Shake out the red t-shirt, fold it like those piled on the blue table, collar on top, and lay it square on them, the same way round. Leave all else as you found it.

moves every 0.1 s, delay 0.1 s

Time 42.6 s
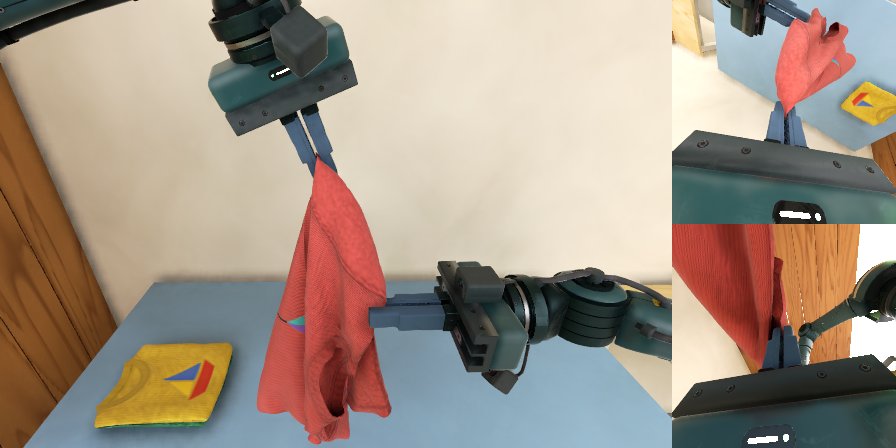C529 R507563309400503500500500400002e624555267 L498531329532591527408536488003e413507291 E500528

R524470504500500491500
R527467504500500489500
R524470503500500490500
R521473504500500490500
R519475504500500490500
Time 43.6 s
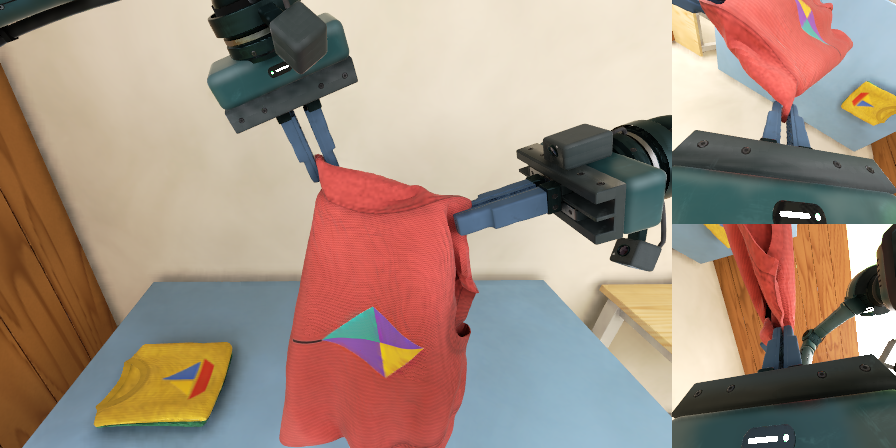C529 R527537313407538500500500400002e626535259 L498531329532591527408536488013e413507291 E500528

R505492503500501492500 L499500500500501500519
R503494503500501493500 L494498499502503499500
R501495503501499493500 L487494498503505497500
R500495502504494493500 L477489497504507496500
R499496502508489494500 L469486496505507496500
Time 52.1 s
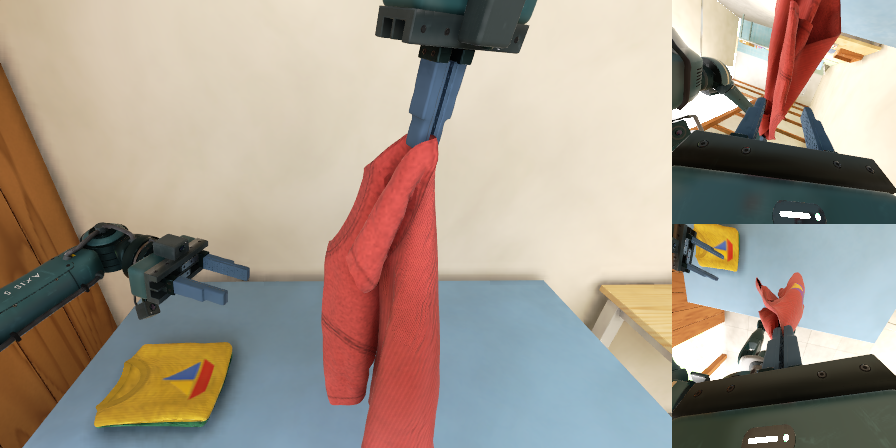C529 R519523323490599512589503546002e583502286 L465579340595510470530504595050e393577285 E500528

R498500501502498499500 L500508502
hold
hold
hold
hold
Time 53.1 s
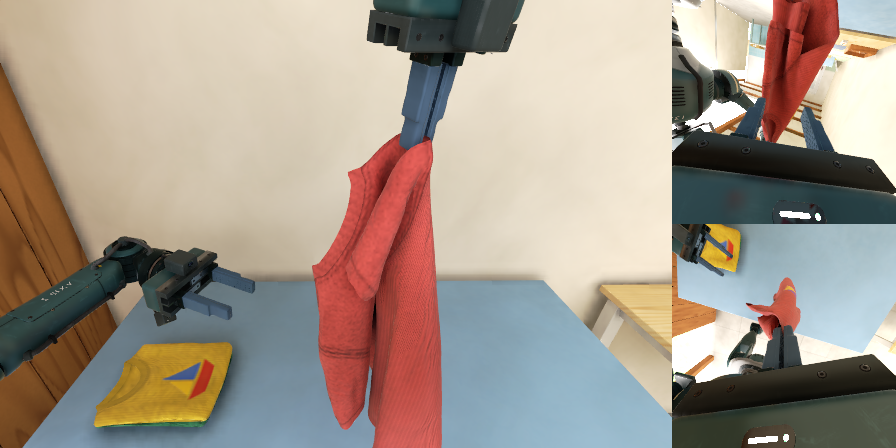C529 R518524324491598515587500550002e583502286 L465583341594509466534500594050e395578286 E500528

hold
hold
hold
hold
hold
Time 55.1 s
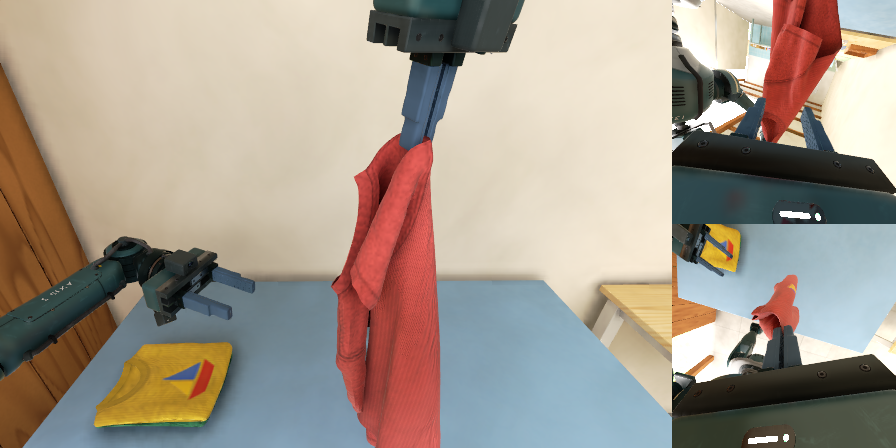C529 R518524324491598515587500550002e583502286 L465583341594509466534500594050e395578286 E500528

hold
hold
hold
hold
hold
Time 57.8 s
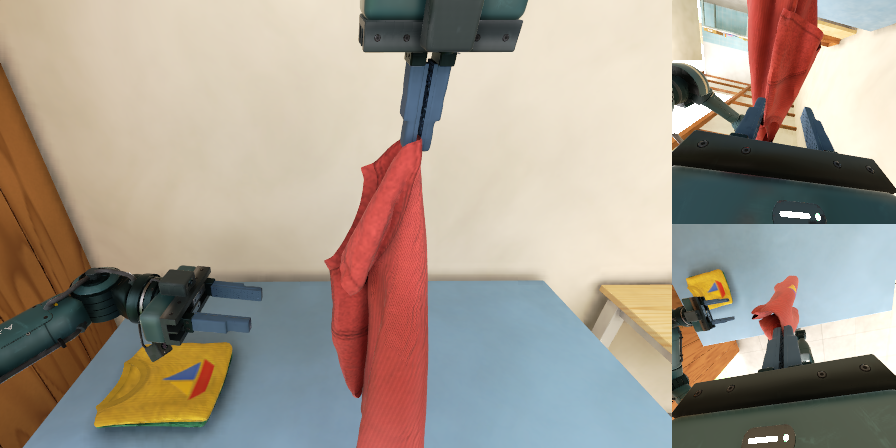C529 R518524324500598517600500500002e580496282 L472581334600506496504500600050e381578270 E500528

R500500500500510500500 L505498495500494499500
R500500499500511501500 L504498494500494499500
R500500500500511501500 L504498495500494500500
R500500500500510500500 L505499495500494500500
R500500500500510500500 L505499495500494499500
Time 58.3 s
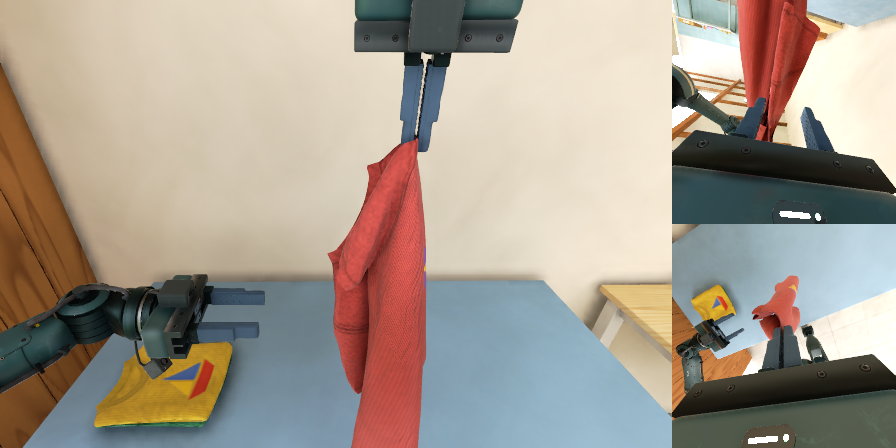C529 R518524324503599517598500480002e579494281 L475580331600505508492500600050e377578264 E500528

R500500500500510500500 L505499495500494499500
R500499500500510500500 L505498495501494499500
R500499500500511500500 L505498495500494500500
R500500500501510500500 L504498495500495500500
R500500500501506500500 L502499497500497499500
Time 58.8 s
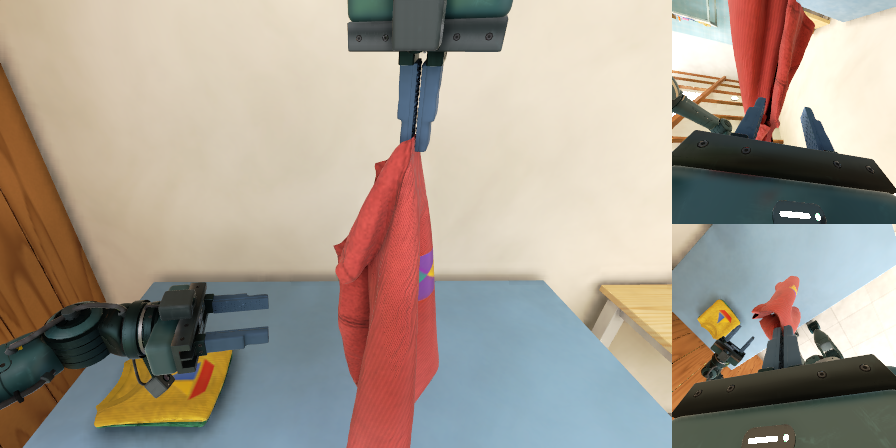C529 R518524324507598516591500459002e576493280 L478580328598504520480500598050e374577259 E500528

hold
hold
hold
hold
hold
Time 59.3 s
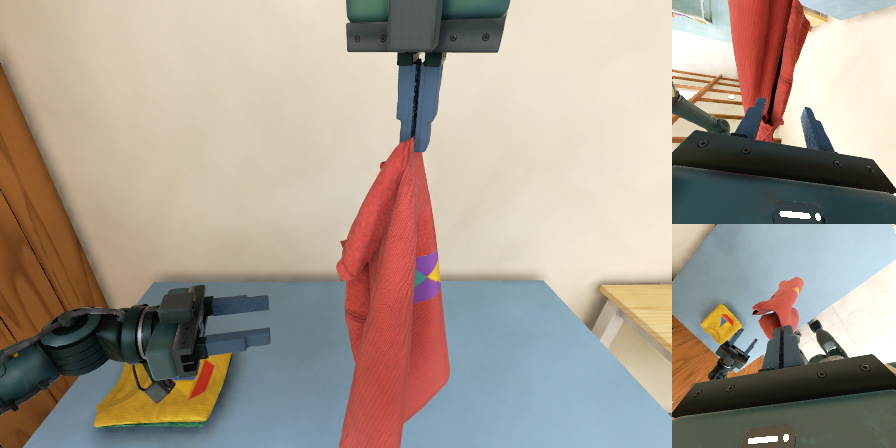C529 R518524324507598516591500458002e576492280 L478579328598504521479500598050e374577259 E500528

hold
hold
hold
hold
hold
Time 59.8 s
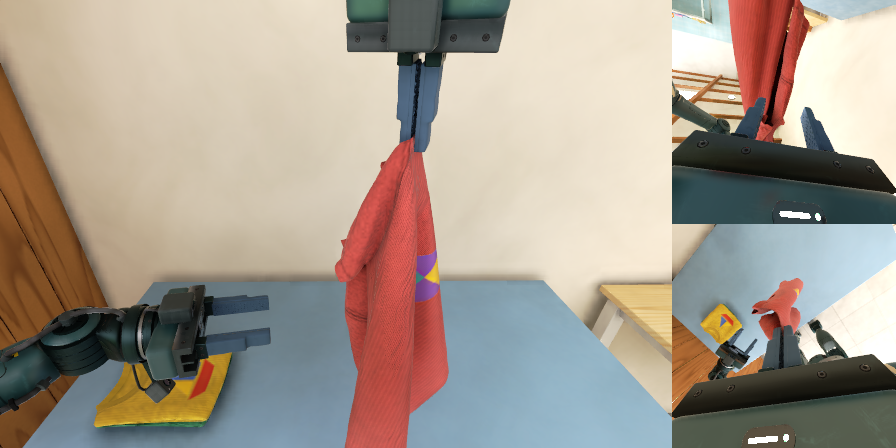C529 R518524324507598516591500458002e576492280 L478579328598504521479500598050e374577259 E500528

hold
hold
hold
hold
hold
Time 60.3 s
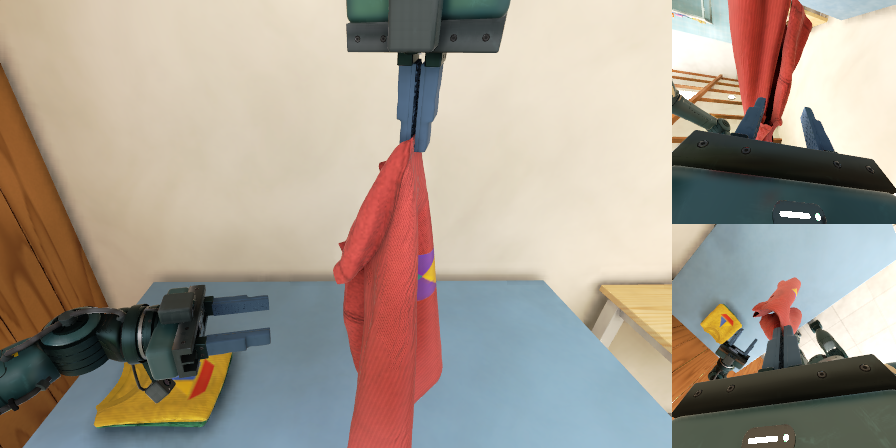C529 R518524324507598516591500458002e576492280 L478579328598504521479500598050e374577259 E500528

hold
hold
hold
hold
hold
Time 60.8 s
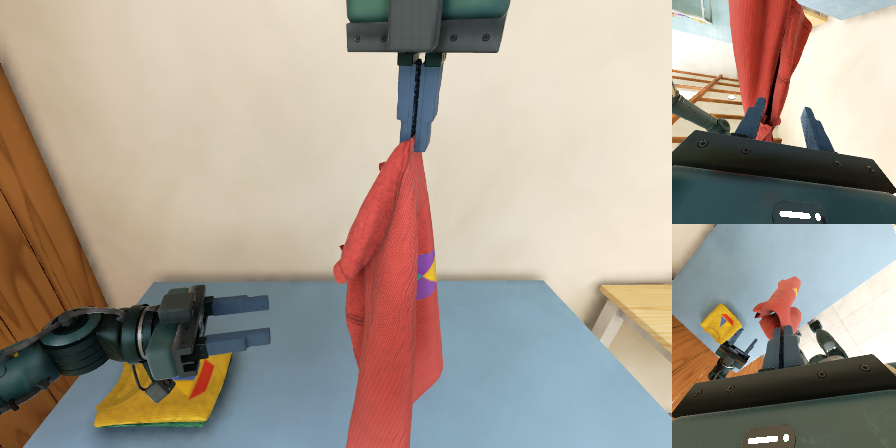C529 R518524324507598516591500458002e576492280 L478579328598504521479500598050e374577259 E500528

hold
hold
hold
hold
hold
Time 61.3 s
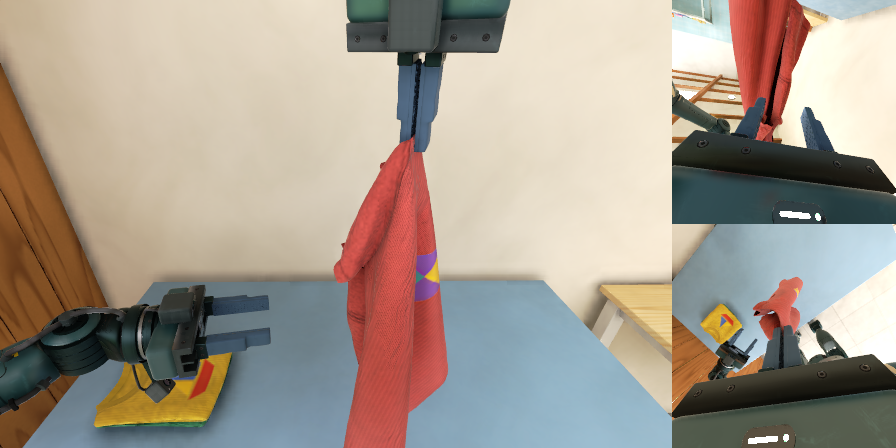C529 R518524324507598516591500458002e576492280 L478579328598504521479500598050e374577259 E500528

hold
hold
hold
hold
hold
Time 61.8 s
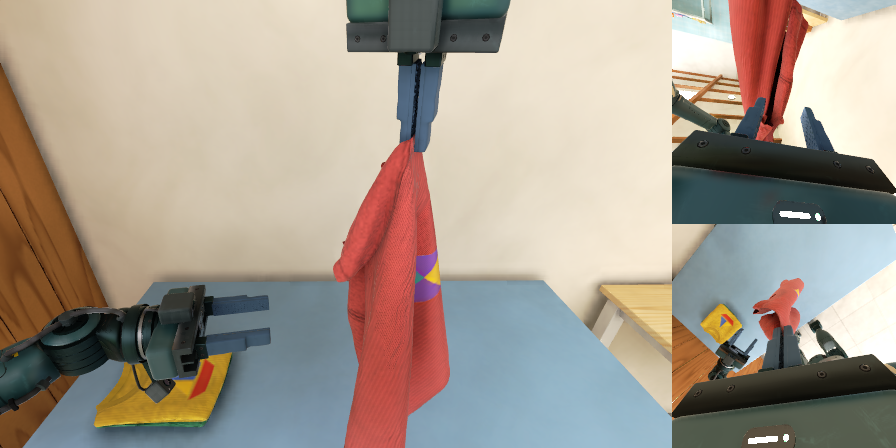C529 R518524324507598516591500458002e576492280 L478579328598504521479500598050e374577259 E500528

hold
hold
hold
hold
hold
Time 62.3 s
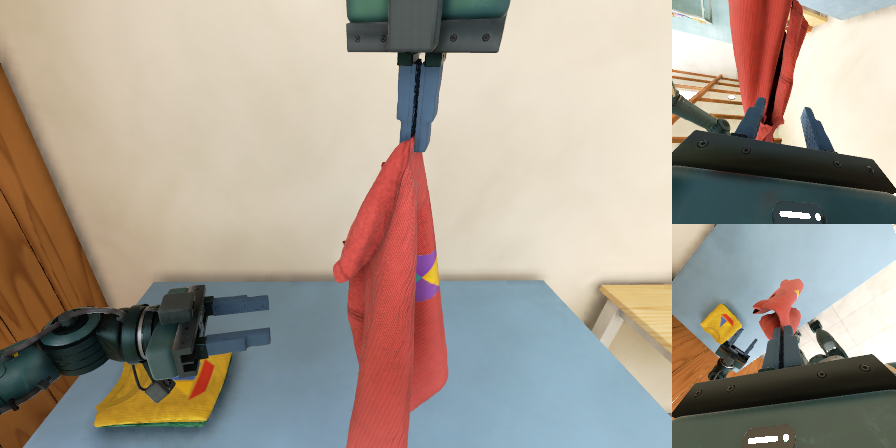C529 R518524324507598516591500458002e576492280 L478579328598504521479500598050e374577259 E500528

hold
hold
hold
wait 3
L503500501500501500497
L515501506500503500497
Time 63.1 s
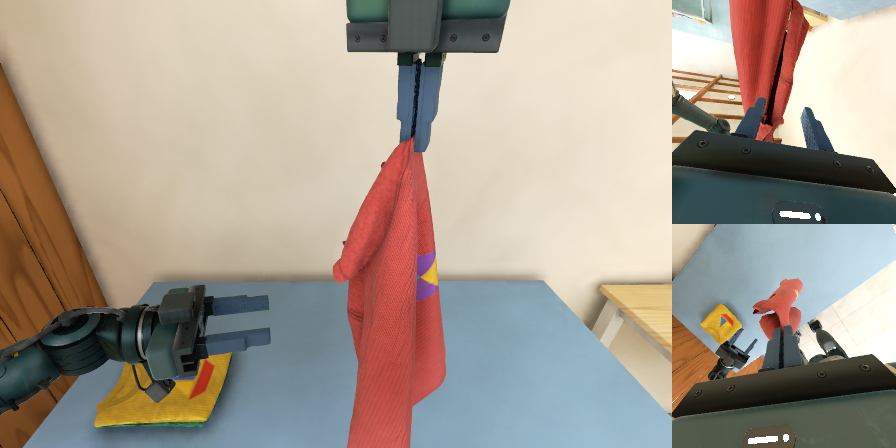C529 R518524324507598516591500458002e576492280 L478579328598504520480500598050e375577259 E500528

L528502511500506500500
L532502513500507500500
L530502512500507501500
L527501509500507501500
L525501506500507500500
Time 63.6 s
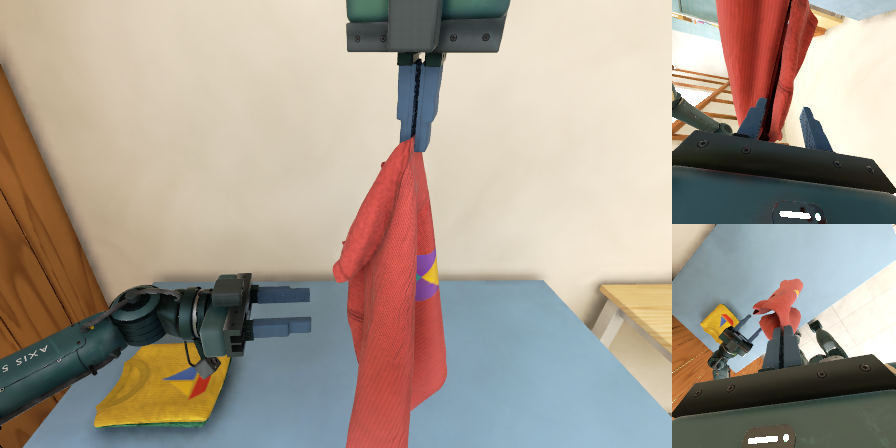C529 R518524324507598516591500458002e576492280 L494580333600504507493500600047e387582275 E500528

L523501504
L521501502500501500500e512500513
L519501501e510499511
L518500501e509500509
L516500501
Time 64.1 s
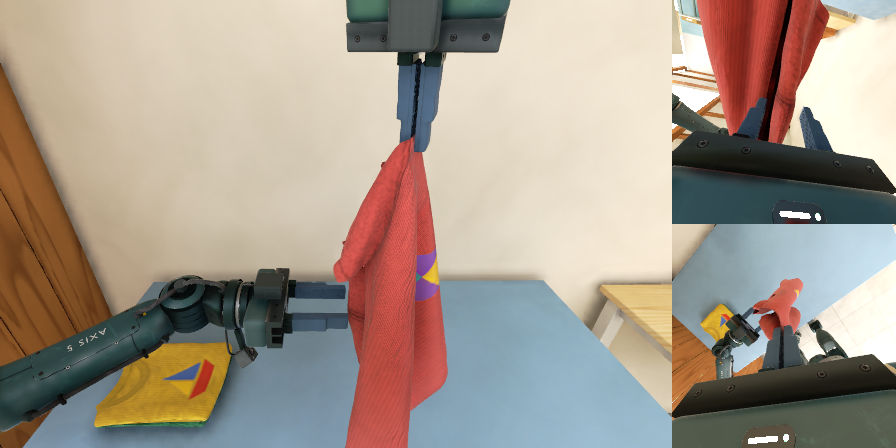C529 R518524324507598516591500458002e576492280 L506581335600504504496500600047e394583282 E500528

L513500500
L508500500
hold
hold
hold
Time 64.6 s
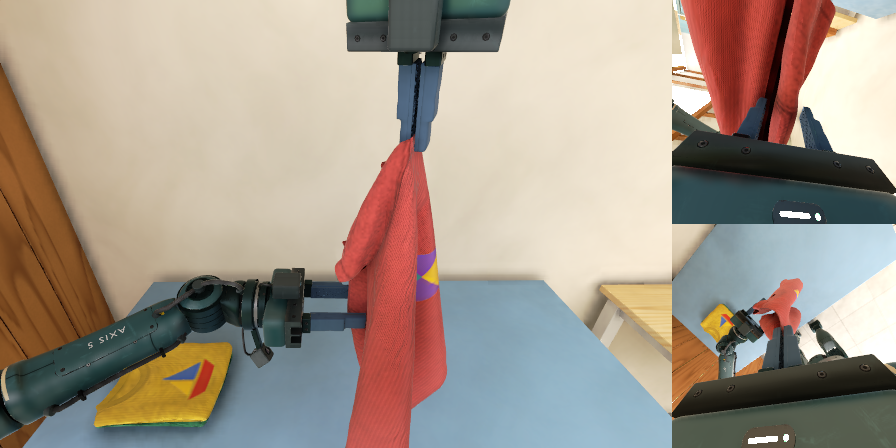C529 R518524324507598516591500458002e576492280 L510581335600504504496500600047e396583284 E500528

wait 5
L500500501500500500483
L500500502500500500460
L500500501500500500460
L500500500500500500466
hold
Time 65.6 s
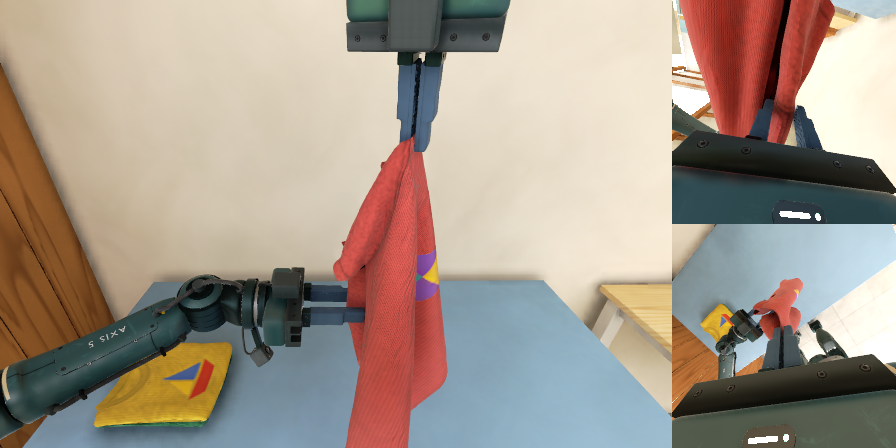C529 R518524324507598516591500458002e576492280 L510581335600504504496500600021e397583284 E500528

hold
hold
hold
hold
hold
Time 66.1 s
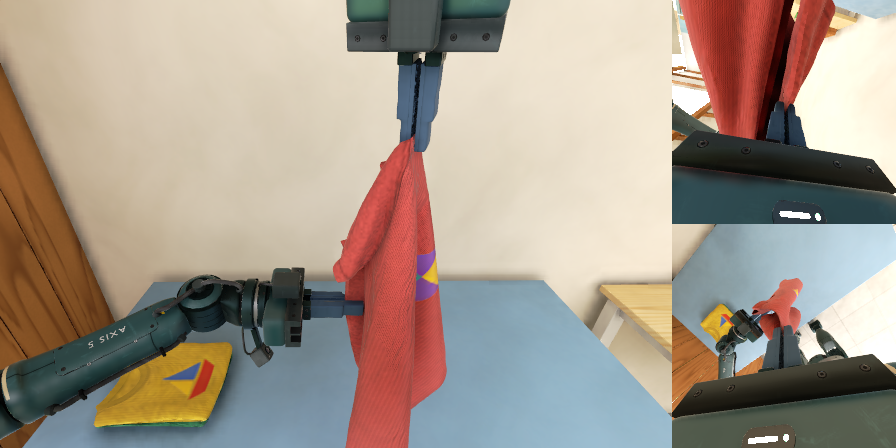C529 R518524324507598516591500458002e576492280 L510581335600504504496500600002e397584284 E500528

hold
hold
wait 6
R500502498500496500500 L493497506504502504500
R501504496500493501500 L486494511508503509500
R501504495500492501500 L484492513509504511500
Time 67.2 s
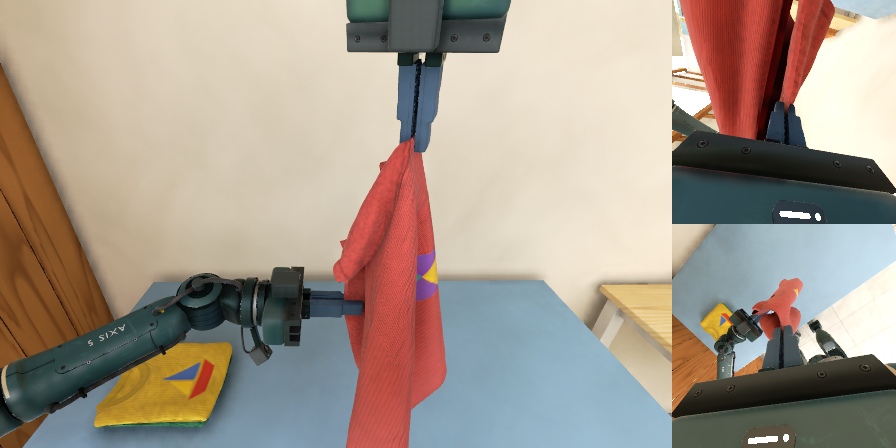C529 R518524323507598516592500460002e577493280 L509580336600506503498497600002e396582285 E500528

R501504495501492501500e508500497 L485492512509504511500
R501504495501492501500 L485491512509504511500
R501504495501492501500 L486491511509504511500
R501504495500492500500 L487491511509504511500
R501504495500492500500 L488491511509504511500
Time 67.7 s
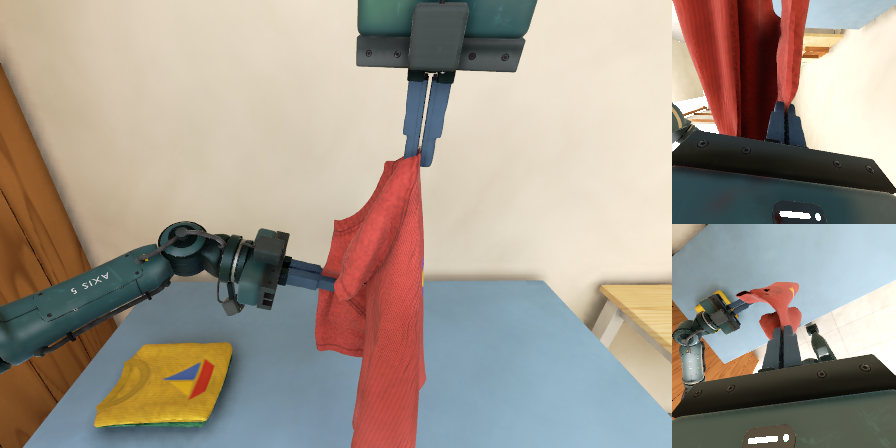C529 R518527320502598519597503476002e583494279 L500575343596529498509479597002e395568290 E500528

R500505495501491501500 L489490510509504511500
R500504496501491501500 L491490509509505511500
R501504495500492501500 L493489509509505511500
R501505495500492501500 L494489509509504511500
R501505495501492501500 L495489508509504511500
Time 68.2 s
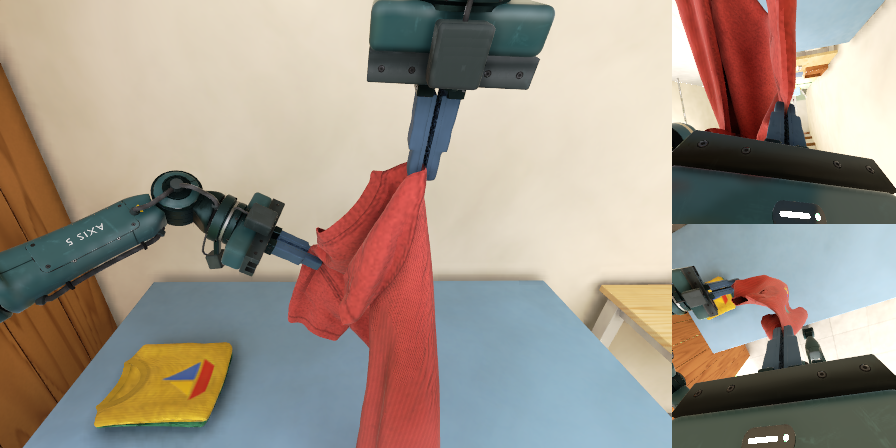C529 R519529318497598519600504492002e587497279 L494569349587548497523465591002e398558295 E500528

R501504495501492501500 L496488507509504511500
R501504495501492501500 L497487507509504511500
R501504495501491500500 L497487507509504511500
R501504496500491500500 L497487507509504511500
R501504496500492501500 L497487507509504510500
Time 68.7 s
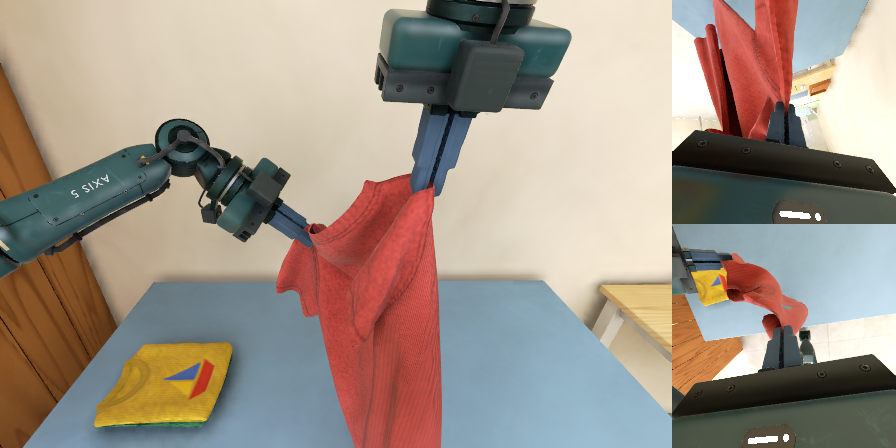C529 R519532315493598521600506507002e590499279 L493563352577564500536457582002e401549298 E500528

R501505495501492501500e507503497 L498486506509504510500
R501505495501492501500 L498485506509504511500
R500504495501492501500 L498485506510504511500
R500504495500492501500 L498485506509504511500
R501504495500492501500 L498485505509505511500
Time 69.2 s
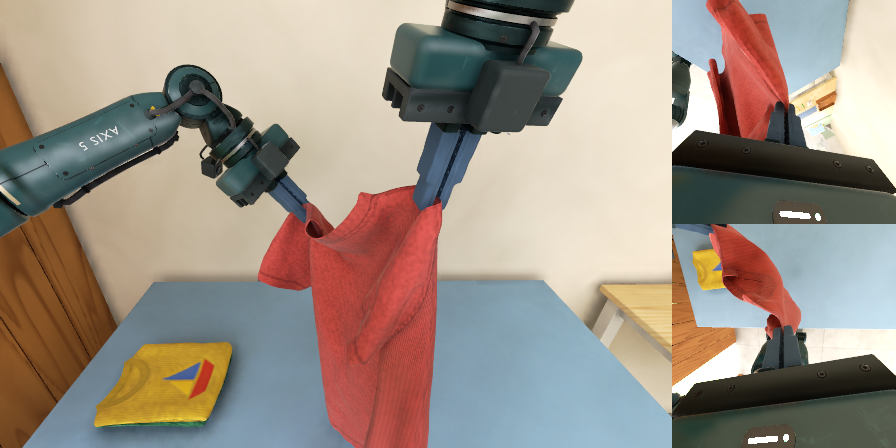C529 R520534313488597521597507522002e594502279 L491556356562578508552451571002e407539300 E500528

R501504496501491500500 L498484505509504511500
R501504496501491500500 L498483505509504511500
R501505495501492501500 L499483504509504510500
R501505495500492501500 L499483504509504510500e510479498
R501504495500492501500 L499483503509504511500
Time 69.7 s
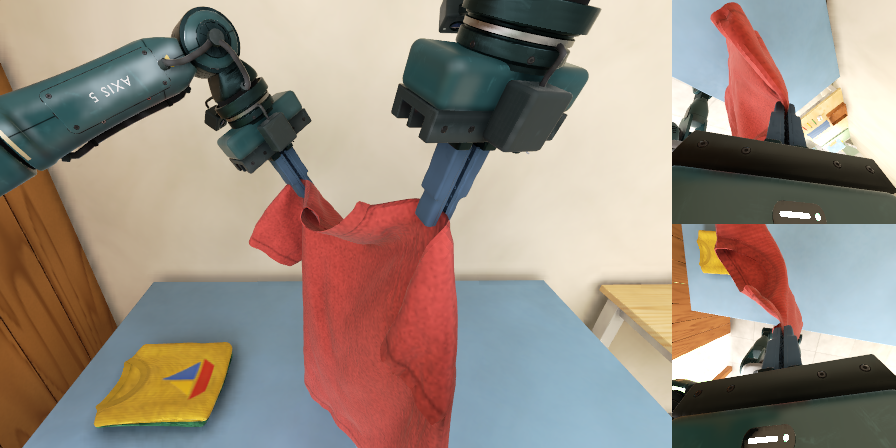C529 R520537310483597520592508539002e598506279 L491546358545587519568453556002e415526301 E500528

R501504495501492501500 L499482503509504511500
R500504495501492501500 L500483503509504510500
R500503498500495500500 L500489501505503506500
L500496500502501502500
R500500500
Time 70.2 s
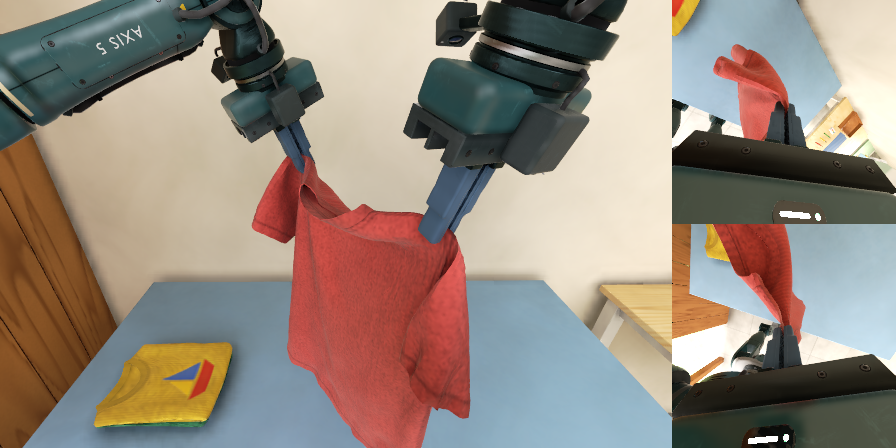C529 R520539308480596518586509550002e600508279 L490538360532590529579458545002e419519300 E500528

hold
hold
hold
hold
hold
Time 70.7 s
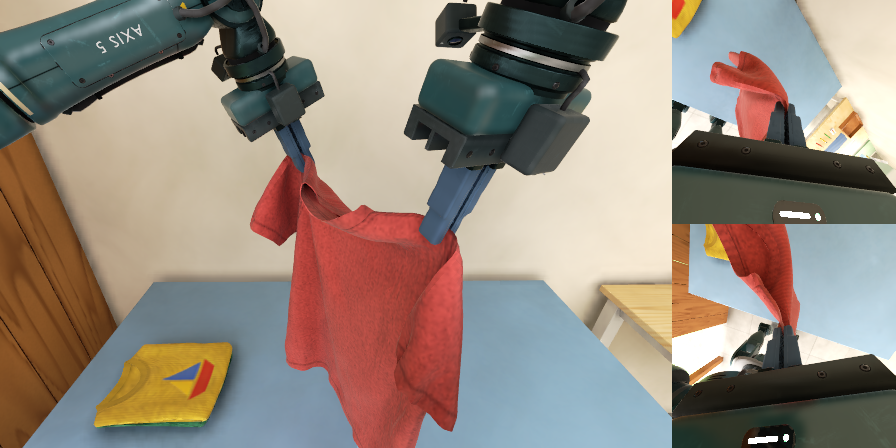C529 R520539308480596518586509550002e600508279 L490538360532590529579457545002e419519300 E500528

hold
hold
hold
hold
hold
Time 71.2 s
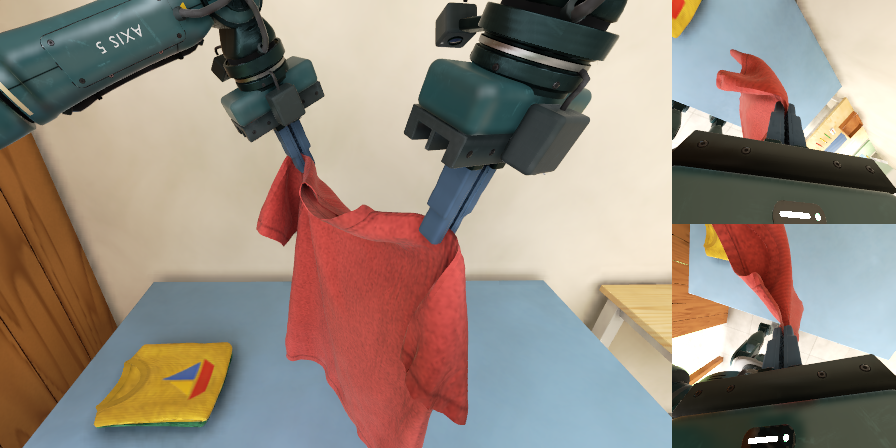C529 R520539308480596518586509550002e600508279 L490538360532590529578457545002e419519300 E500528

hold
hold
hold
hold
hold
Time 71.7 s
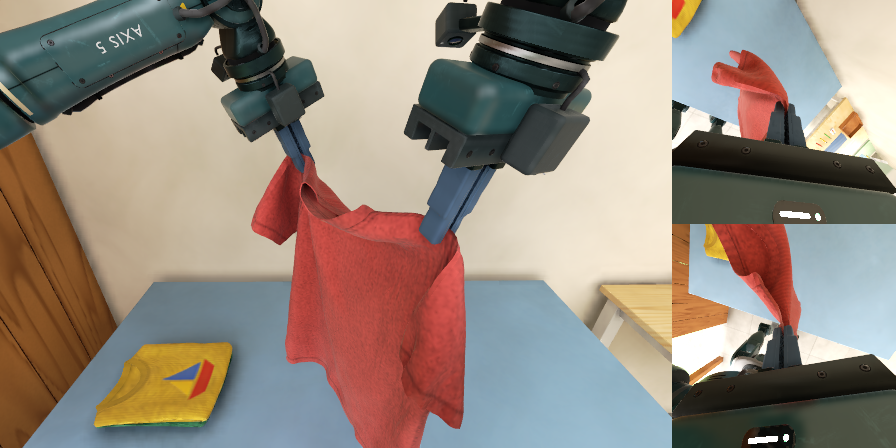C529 R520539308480596518586509550002e600508279 L490538360532590529578457545002e419519300 E500528

hold
hold
hold
hold
hold
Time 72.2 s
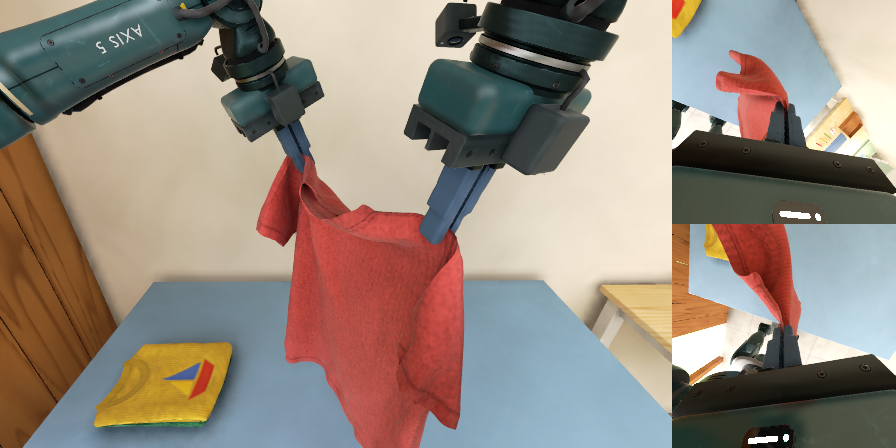C529 R520539308480596518586509550002e600508279 L490538360532590529578457545002e419519300 E500528

hold
hold
hold
hold
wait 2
R492461493e486480494 L491462497
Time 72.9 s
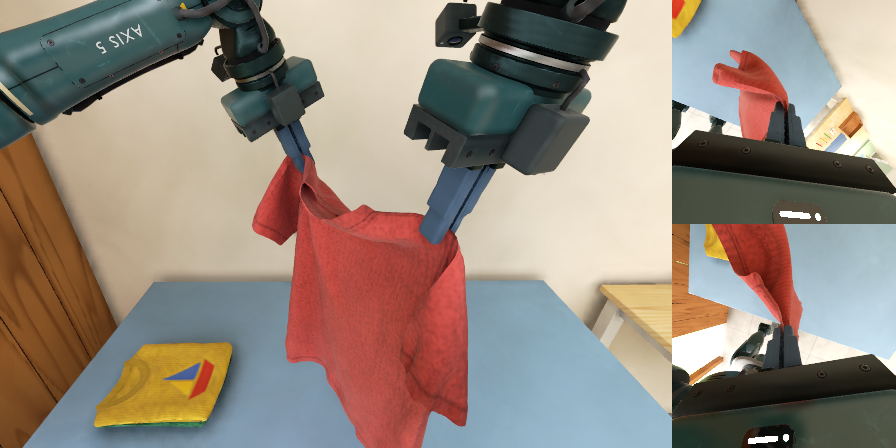C529 R520539308480596518586509550002e600508279 L490538360532590529578457545002e419519300 E500528

R486429488e472465491 L483429494499500500500
R489447487 L487446492
R502489498 L502490500
R538537526 L538539525
R567568544e557553495 L567570542
